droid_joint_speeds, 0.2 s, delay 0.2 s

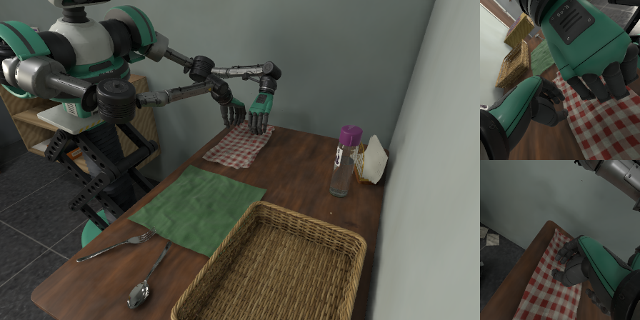R joints 80 -10 -88 63 85 -51 -23, 430 266 76, 0 1 -100, 0 100 1, 19, tips 15 30 124, 21 64 125, 4 64 125, -12 65 122, -27 67 109. L joints 50 38 -26 70 82 -94 -79, 544 266 77, 1 0 -100, 0 100 0, 19, tips 15 -30 124, 21 -64 125, 4 -64 125, -13 -65 121, -27 -66 109. Torso joints 226. Base. Camera 944 -634 589, -39 74 -55, 89 46 -2

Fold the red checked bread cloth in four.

[-0.20, -0.02, -0.06, -0.15, -0.06, 0.13, -0.15, 0.57, 0.000, 0.000, 0.000, 0.000, 0.000, 0.000, 0.000, 0.000, 0.000, 0.000, 0.006, 0.000, 0.000, 0.005, 0.000, -0.09, -0.09, -0.03, -0.22, -0.06, 0.17, -0.20, 0.57, 0.000, 0.000, 0.000, 0.000, 0.000, 0.000, 0.000, 0.000, 0.000, 0.000, -0.005, 0.000, 0.000, 0.000, 0.000, 0.000, 0.000, 0.000, 0.00]
